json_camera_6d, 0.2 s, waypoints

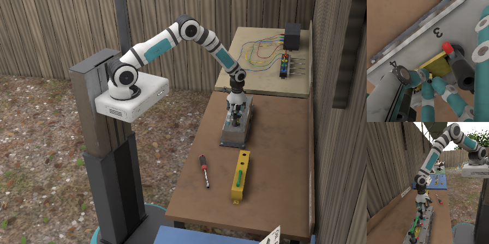R 290 -39 2238, 4 83 55, 97 10 -23, 6, tips 0 -10 146, 98 -32 141, 8 11 147, -6 8 147, -94 -30 143. Base. Camera 1346, -5 -83 -55
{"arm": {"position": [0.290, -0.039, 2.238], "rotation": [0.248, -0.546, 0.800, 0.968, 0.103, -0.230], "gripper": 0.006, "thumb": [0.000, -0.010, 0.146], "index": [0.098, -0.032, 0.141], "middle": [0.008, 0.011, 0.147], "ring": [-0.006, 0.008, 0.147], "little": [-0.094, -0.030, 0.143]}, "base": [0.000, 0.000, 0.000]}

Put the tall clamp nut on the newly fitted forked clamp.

{"arm": {"position": [0.291, -0.037, 2.240], "rotation": [0.248, -0.546, 0.800, 0.968, 0.103, -0.230], "gripper": 0.000, "thumb": [0.001, -0.005, 0.144], "index": [0.102, -0.033, 0.138], "middle": [0.003, 0.005, 0.143], "ring": [-0.003, 0.005, 0.144], "little": [-0.094, -0.030, 0.142]}, "base": [0.000, 0.000, 0.000]}
